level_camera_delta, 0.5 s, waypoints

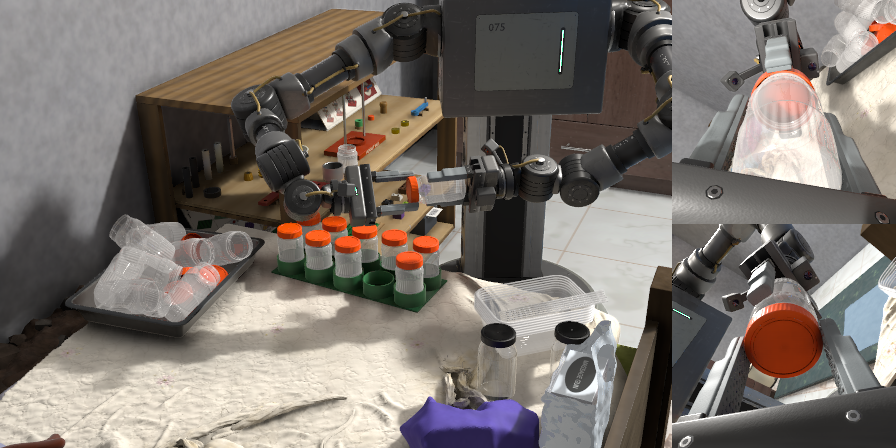R 112 656 1478, 99 1 12, 8 69 -72, 54. L 156 655 1482, -99 1 -11, -3 93 37, 54. Base. Camera 923, -2 44 90, 100 5 0

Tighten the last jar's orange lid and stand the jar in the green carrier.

R500501498628501514490 L499500500385500488491 B500500500
